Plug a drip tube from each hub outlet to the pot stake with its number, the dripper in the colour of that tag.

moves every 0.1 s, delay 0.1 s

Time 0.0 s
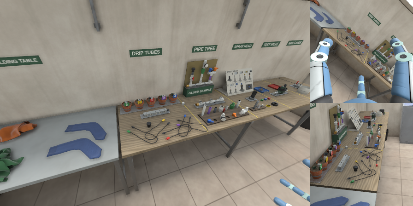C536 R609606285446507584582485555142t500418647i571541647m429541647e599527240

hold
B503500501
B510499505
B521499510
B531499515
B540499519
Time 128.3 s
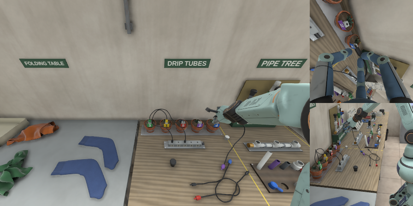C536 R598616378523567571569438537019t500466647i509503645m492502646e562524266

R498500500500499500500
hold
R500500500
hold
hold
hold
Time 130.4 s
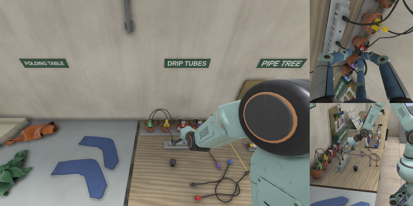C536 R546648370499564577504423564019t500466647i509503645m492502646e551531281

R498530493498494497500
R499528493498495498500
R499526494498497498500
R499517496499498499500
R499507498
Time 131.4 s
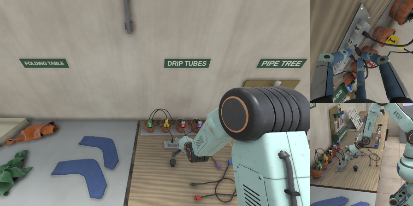C536 R545662368495566575496425566019t500466647i509503645m492502646e550540291

R501505511
R501505510
R501504507
R501504505
R501504503
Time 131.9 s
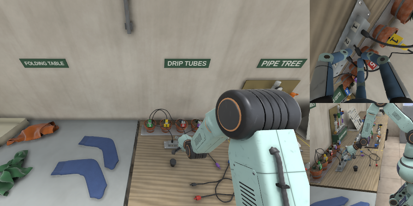C536 R546665372495566575496425566019t500466647i509503645m492502646e551542293

R501503502
R500503501
R499503500
R497503500
R496503500
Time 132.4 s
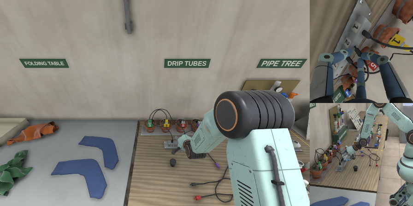C536 R546666373495566575496425566019t500466647i509504645m492503646e550544295

R496503500
R496503500
hold
hold
hold
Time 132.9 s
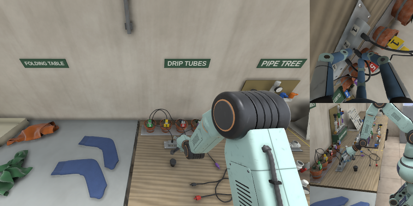C536 R544667373495566575496425566019t500466647i508505645m492504646e550544295

hold
hold
R499502500492499499500
R498501499484499498500
R498500500480499498500m507496496
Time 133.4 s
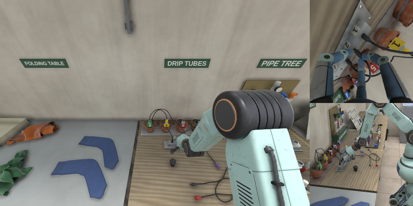C536 R544667373495571570494430571019t500466647i508505645m492504646e550543295

R499501501480499498500m506496497
R500501502480499499500m509495495
R500501502479499499500m513492492
R500501501479499498500m517490488
R500501501480499498500m519489486
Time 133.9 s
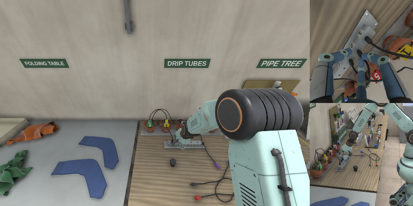C536 R544666373496591541491459591018t500466647i509504645m494503645e550541292

R500502502481498498500i493498498m520490484
R501503502482497498500m520492484
R500507502488498498500m520495485
R499510502i491500498m519498486
R499511500498500500500m513503492
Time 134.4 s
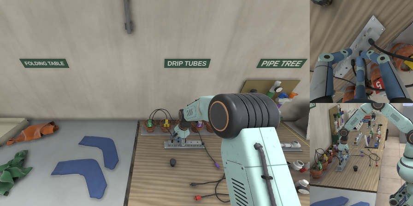C536 R543667373499599515487485598018t500466647i513500645m500497640e549548299

R500510498m510507496
R501510497m507512500
R502511496m504516503
R504511497m500519505
R506512500m496521508
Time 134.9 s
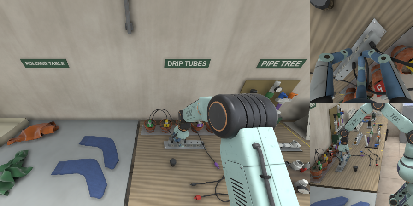C536 R543668372498599514487486598018t500466647i515503646m503500639e549548299

R506513503
R505514505
R504515506
R503515505m487501506
R503515503m479501508
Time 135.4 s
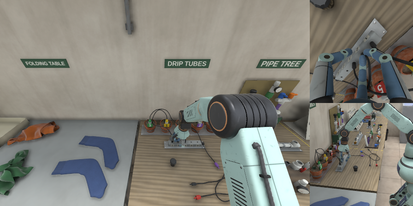C536 R543668373497599515487485598025t500466647i520504648m507501639e550548300

R504514501m474499510
R505512501m473502512
Rm477508513
Rm484522513
Rm516511498
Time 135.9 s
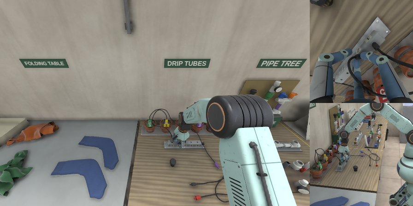C536 R544671372498599514487486598023t500466647i507501645m483496646e549549300

Rm527505491
Rm527504489
Rm528502485
Rm521494485
Rm500490498
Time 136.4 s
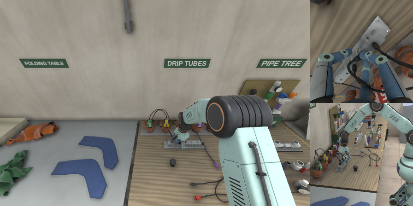C536 R544672372498599514488486598023t500466647i508498644m510513639e549550300

Rm491489503
Rm490490504
Rm493492502
hold
hold
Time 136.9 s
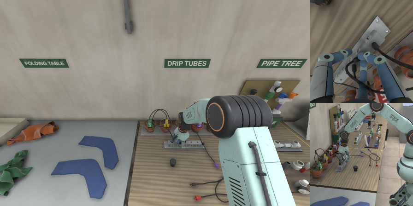C536 R544671372498599514487486598016t500466647i505496643m500507643e549550300

hold
hold
hold
hold
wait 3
Ri504509504m490499503
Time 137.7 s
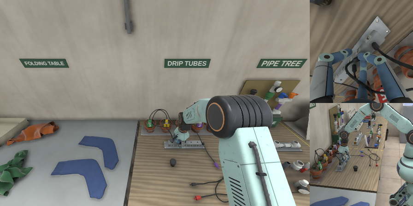C536 R544671372498599514487486598015t500466647i505496643m500507643e549550300

Ri509512504m487500503
Rm483500504
Ri505506501m478498503
Rm475496503
Rm487498502
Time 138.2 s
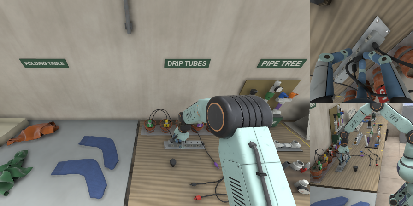C536 R544672372498599514487486598030t500466647i513507646m481507647e549550300

Rm504501500
Rm516504499
Rm515503498
Rm507500499
hold
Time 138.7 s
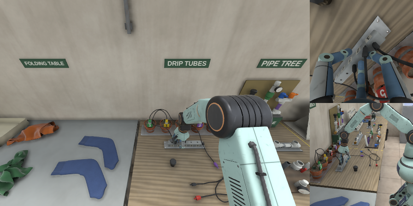C536 R544672372498599514487486598028t500466647i513507646m486509647e549550300

Rm499499500
hold
Rm499500500
Rt500510500i494497500m505496500
Rt500517501
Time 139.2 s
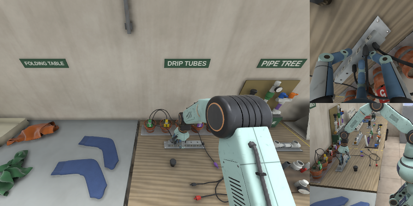C536 R544672372499599514487486598026t500466647i513507646m487508647e549550300

Rt500518501i495497500
Rt500516499
hold
Rt500505499
hold
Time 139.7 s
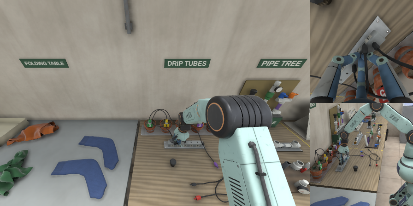C536 R544672372498599514487486598003t500490647i508504647m492504647e549550300

hold
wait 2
R500496498
R501491496
R501485493501500500500
R503482490501501500500
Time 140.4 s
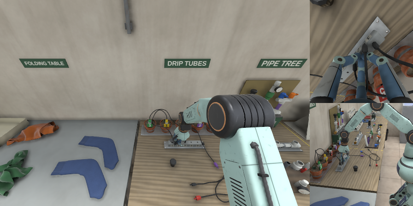C536 R544669371498599514487486598002t500490647i508504647m492504647e549547298

R508483487502503500500
R514488484503505500500
R520494482503506500500
R523498481502507500500
R524502481501508500500
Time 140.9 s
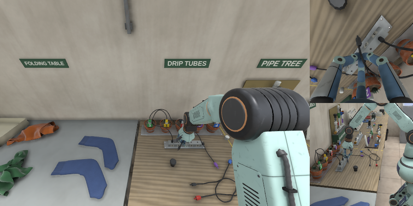C536 R550663364499598519494481598002t500490647i508504647m492504647e552539291

R523504481501508500500
R521507482501508500500
R519509483501507500500
R517512483500506500500
R515514484499506500500
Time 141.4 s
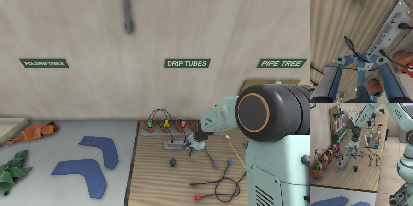C536 R563666353502598521509479597002t500490647i508504647m492504647e557536287

R512516485499506500500
R511517486499506500500
R511517486499505500500
R510517487499505500500
R508514490500504500500
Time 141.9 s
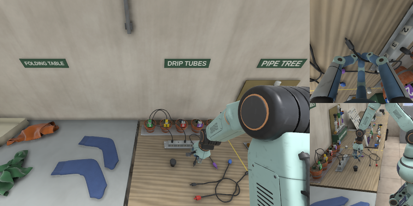C536 R569675345504598519519481596002t500490647i508504647m492504647e560539290

R506509493500502500500
R503504496
R501502498
R501501499500501500500
hold
